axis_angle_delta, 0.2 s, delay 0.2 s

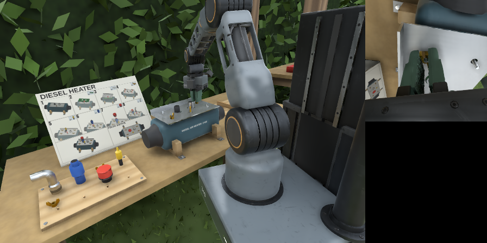R 74 -462 153, 0 1 -100, -69 73 0, 10. Base. Camera 308 394 429, -17 -90 -40, -97 22 -8

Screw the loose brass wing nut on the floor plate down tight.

position: 0.0 0.0 0.0; rotation: 0.00 0.00 1.00 3.4; gripper: 2.5
base: 0.0 0.0 0.0
